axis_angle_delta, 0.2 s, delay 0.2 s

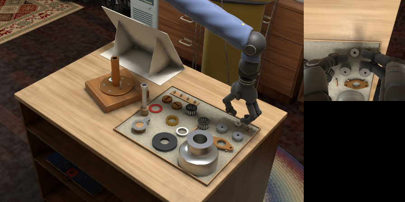R 741 73 49, -1 -1 -100, 49 87 -2, 29, tips 0 -27 159, 15 25 160, -15 25 160. Base. Camera 2101 -9 1175, -77 -16 -62, -21 98 0

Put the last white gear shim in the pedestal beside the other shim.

position: 0.0 0.0 -0.8; rotation: 0.58 -0.72 0.39 0.6; gripper: 2.9; thumb: 0.0 0.0 0.0; index: 0.0 0.0 0.0; middle: 0.0 0.0 0.1
base: 0.0 0.0 0.0
